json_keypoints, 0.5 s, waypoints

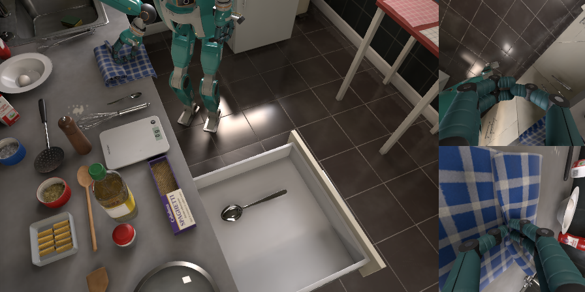R 483 -143 941, 43 -52 -74, 47 -57 67, 0, tips 0 -14 145, 12 2 146, -12 3 147. L 352 277 1036, 0 1 -100, 97 -23 0, 0, tips 0 6 128, 12 -3 130, -12 -3 130. Base. Camera 1309 571 1832, -51 -17 -84, -31 95 0
{"right": {"points": [432.2, -80.6, 1029.6, 478.5, -137.6, 934.2, 487.9, -149.0, 947.7], "thumb": [0.0, -14.3, 144.6], "index": [11.5, 2.4, 145.7], "middle": [-11.5, 2.6, 146.5]}, "left": {"points": [351.6, 276.1, 1156.4, 361.6, 274.6, 1036.4, 342.2, 279.3, 1036.4], "thumb": [0.0, 6.1, 128.4], "index": [11.5, -2.9, 130.1], "middle": [-11.5, -2.9, 130.2]}, "base": [0.0, 0.0, 0.000]}

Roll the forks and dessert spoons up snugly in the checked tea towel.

{"right": {"points": [426.7, -74.7, 1026.2, 474.3, -132.7, 932.0, 483.5, -144.0, 945.7], "thumb": [0.0, 9.6, 132.6], "index": [11.5, -15.0, 135.4], "middle": [-11.5, -16.9, 135.3]}, "left": {"points": [351.6, 276.4, 1156.4, 361.6, 274.9, 1036.4, 342.2, 279.5, 1036.4], "thumb": [0.0, 6.2, 129.0], "index": [11.5, -2.2, 129.9], "middle": [-11.5, -2.3, 130.0]}, "base": [0.1, 0.1, 0.000]}
